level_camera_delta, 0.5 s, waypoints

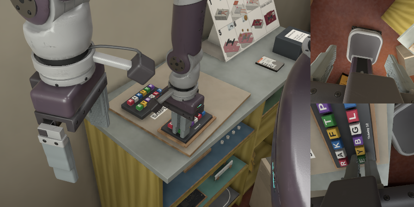R 55 644 648, 0 100 0, 77 0 -64, 14. L -105 358 335, 0 100 0, 30 0 96, 94. Camera 686, -1 65 76, 100 2 0

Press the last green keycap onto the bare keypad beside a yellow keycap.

R500500500500500499515 L499500502500500500500
